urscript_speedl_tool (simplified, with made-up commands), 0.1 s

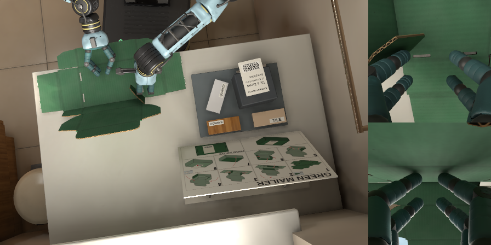R -273 1304 331, 15 55 -82, 98 0 18, 18, tips 19 -17 131, 19 18 131, -19 16 131, -19 -16 131. L -134 1285 291, -18 98 -6, -9 4 99, 46, tips 19 31 131, 19 -31 131, -19 -31 131, -19 31 131. Base. Camera 2134, 0 99 12, 100 0 0

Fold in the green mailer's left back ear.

right: speedl(in_tool([0.000, 0.000, 0.000, 0.00, 0.00, 0.00]), a=5)
right: rq_move(170)
right: set_thumb([0.000, -0.013, 0.005])
right: set_index([0.000, 0.000, 0.000])
right: set_middle([0.000, 0.000, 0.000])
right: set_ring([0.000, 0.000, 0.000])
left: speedl(in_tool([0.074, -0.070, 0.073, -0.10, -0.17, -0.21]), a=5)
left: rq_move(150)
left: set_thumb([0.000, 0.000, 0.000])
left: set_index([0.000, 0.000, 0.000])
left: set_middle([0.000, 0.000, 0.000])
left: set_ring([0.000, 0.000, 0.000])
set_base([0.000, 0.000, 0.00])
